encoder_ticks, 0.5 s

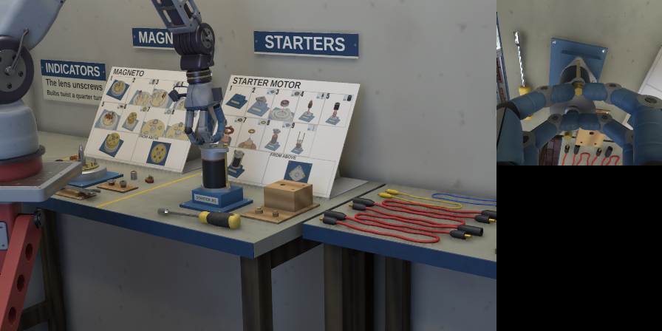R joints 32 41 106 -11 32 -5, 643 -316 150, -3 -10 -99, 95 -31 0, 7, tips 18 -11 131, 18 11 131, -18 5 129, -18 -5 129. Torso joints 555. Base. Camera -1269 -724 573, 96 16 -24, 15 -99 -4
2414,2510,3255,1926,2415,1991,7,18,-11,131,18,11,131,-18,5,129,-18,-5,129,555,0,0,2048

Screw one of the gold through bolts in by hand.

2417,2516,3240,1981,2489,2688,0,18,8,116,18,-19,108,-18,-19,108,-18,19,109,555,0,0,2048
